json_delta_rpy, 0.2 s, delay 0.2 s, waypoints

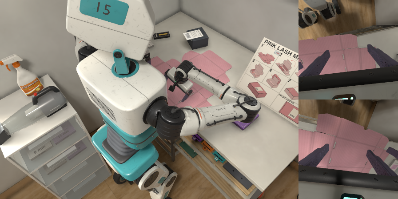R 345 20 88, 9 35 -93, -5 94 35, 128. L 345 266 101, 0 -3 -100, 17 99 -3, 128. Base. Camera -260 -551 1081, 37 50 -78, 72 -69 -9

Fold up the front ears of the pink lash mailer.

{"right": {"position": {"x": -34.3, "y": -37.5, "z": 5.0}, "rotation": {"roll": -12.0, "pitch": 5.3, "yaw": -7.7}}, "left": {"position": {"x": 0.3, "y": -0.6, "z": 0.4}, "rotation": {"roll": -0.3, "pitch": 0.0, "yaw": 0.0}}}
